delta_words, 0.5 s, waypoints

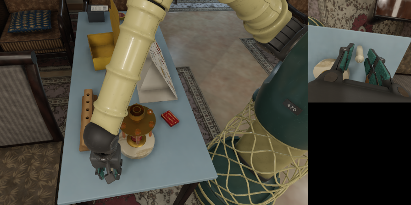R -100 675 266, 0 100 1, -100 0 -1, 40. Base. Camera 747, 6 76 65, 100 -7 0

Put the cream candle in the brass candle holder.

R right 0 close 38 B500500500
